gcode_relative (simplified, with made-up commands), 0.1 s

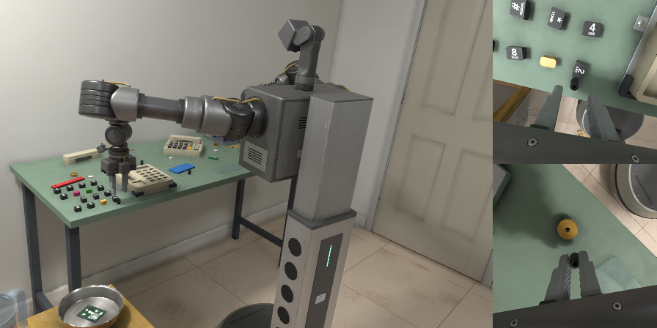R 535 -168 40, 0 0 -100, -88 47 0, 12. L 396 488 55, 0 0 -100, 18 -98 0, 33. Base. Camera -901 975 692, 73 -59 -35, -59 -80 10

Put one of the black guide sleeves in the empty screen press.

T1 G91 G1 X7.2 Y-22.7 Z14.2 A0.0 B-0.1 C5.5 S7.1
